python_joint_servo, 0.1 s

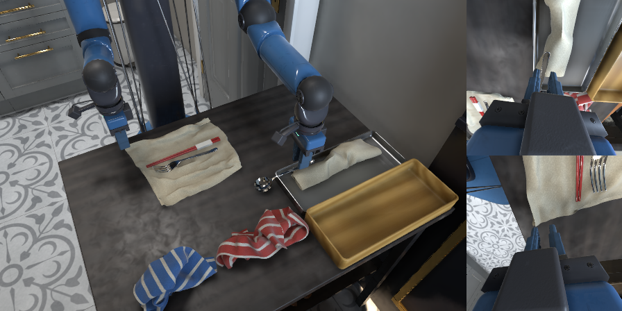R joints 7 -12 122 0 -110 -97, 350 -250 55, 0 0 -100, 100 -1 0, 21. L joints -7 38 56 0 -94 91, 649 144 68, 0 0 -100, 99 -10 0, 19. Torso joints 650. Base. Camera 1106 -290 790, -58 30 -76, 46 89 -1
right.servo_j([0.124, -0.209, 2.138, -0.003, -1.927, -1.689])
right.gripper.move(0.021)
left.servo_j([-0.126, 0.667, 0.986, 0.001, -1.648, 1.592])
left.gripper.move(0.019)
torso.move(0.650)
base.move(0.000, 0.000, 0.000)

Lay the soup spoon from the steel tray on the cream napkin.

right.servo_j([0.125, -0.208, 2.138, -0.002, -1.927, -1.690])
left.servo_j([-0.144, 0.670, 0.969, -0.034, -1.640, 1.608])
